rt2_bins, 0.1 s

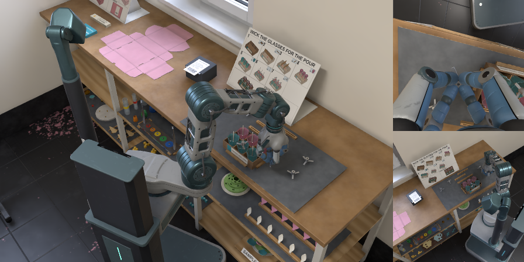R 312 -359 133, 0 -1 -100, 80 60 -1, 8, tips 0 -14 156, 13 0 157, 0 13 157, -13 0 157. Base. Camera -783 -666 1385, 62 35 -70, 46 -89 -4

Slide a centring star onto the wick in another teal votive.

0 138 146 131 128 128 147 255 128 128 128 128 128 128 128 128 128 128 128 128 128 128 128
